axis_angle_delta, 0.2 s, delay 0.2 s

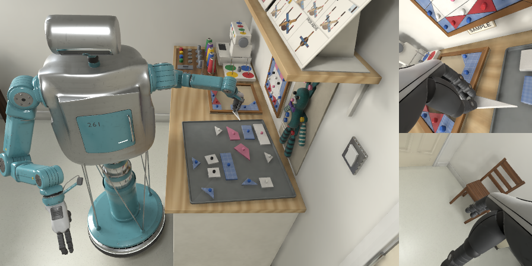R 423 -185 47, 0 0 -100, 100 0 0, 96, tips 15 -12 123, 21 106 124, 4 106 125. L -73 671 72, 0 -1 -100, 60 -80 1, 6, tips 15 -34 124, 24 -53 126, 7 -57 126. Base. Camera 1007 38 986, -69 28 -67, 32 95 6

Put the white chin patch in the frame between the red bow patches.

right position: 0.0 0.0 0.0
left position: -12.0 -1.2 -0.2; rotation: 0.16 0.06 -0.99 1.2; gripper: 0.0; thumb: 0.1 -0.6 -0.2; index: -0.1 0.1 -0.1; middle: -0.1 0.5 -0.2
base: 0.0 0.0 0.0
